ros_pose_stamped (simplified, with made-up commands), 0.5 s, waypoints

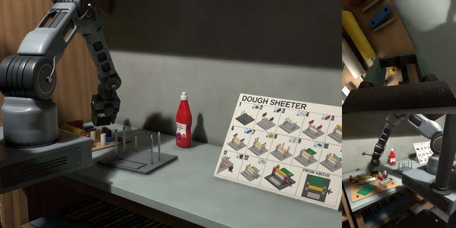R 538 266 74, 18 42 -89, 92 -39 0, 60. Base. Camera -605 -1067 483, 74 64 -22, 66 -75 0
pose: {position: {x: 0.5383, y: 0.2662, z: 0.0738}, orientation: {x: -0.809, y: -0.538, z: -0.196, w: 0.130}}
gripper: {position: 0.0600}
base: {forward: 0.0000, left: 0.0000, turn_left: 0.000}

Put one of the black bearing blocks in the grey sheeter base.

pose: {position: {x: 0.5059, y: 0.0786, z: 0.1222}, orientation: {x: -0.712, y: -0.661, z: -0.172, w: 0.159}}
gripper: {position: 0.0490}
base: {forward: 0.0001, left: 0.0000, turn_left: 0.001}
